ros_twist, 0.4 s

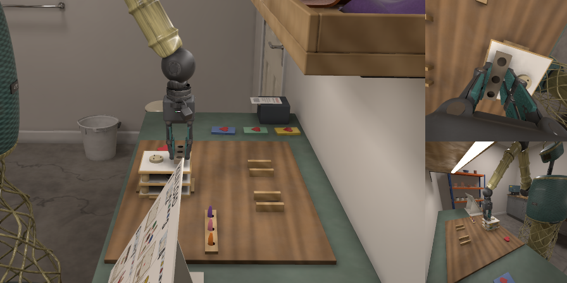R 672 -166 123, 1 0 -100, -100 2 -1, 28. Base. Camera 703 -1417 660, 4 92 -38, 100 -4 2

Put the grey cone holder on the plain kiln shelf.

twist: {linear: {x: 0.000, y: -0.001, z: -0.028}, angular: {x: 0.00, y: 0.00, z: 0.00}}
gripper: {position: 0.038}
cmd_vel: {linear: {x: 0.000, y: 0.000}, angular: {z: 0.000}}
